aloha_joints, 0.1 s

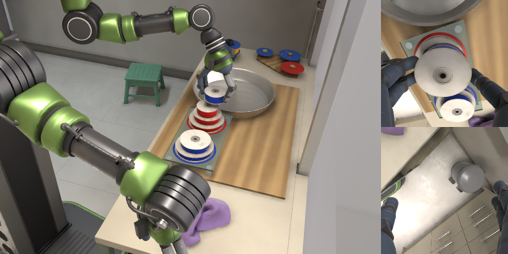R joints -1 41 39 17 -111 26, 645 -184 134, 10 -1 -100, 91 -41 9, 126, tips 0 -75 146, 12 74 147, -12 74 147. L joints 27 -3 104 25 -70 140, 474 376 149, -1 0 -100, 98 -18 -1, 63, tips 0 39 145, 12 -42 147, -12 -40 147. Torso joints 828. Base. Camera 868 -524 779, -37 70 -62, 87 49 4
[0.476, -0.044, 1.815, 0.429, -1.223, 2.447, 0.50, 0.000, 0.039, 0.145, 0.012, -0.042, 0.147, -0.012, -0.040, 0.147, -0.015, 0.717, 0.677, 0.289, -1.930, 0.455, 1.00, 0.000, -0.075, 0.146, 0.012, 0.074, 0.147, -0.012, 0.074, 0.147, 0.828, 0.000, 0.000, 0.000]

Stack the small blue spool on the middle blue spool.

[0.312, -0.075, 1.856, 0.430, -1.231, 2.462, 0.38, 0.000, 0.028, 0.143, 0.012, -0.031, 0.146, -0.012, -0.030, 0.146, -0.015, 0.717, 0.677, 0.289, -1.930, 0.454, 1.00, 0.000, -0.075, 0.146, 0.012, 0.074, 0.147, -0.012, 0.074, 0.147, 0.828, 0.000, 0.000, 0.000]
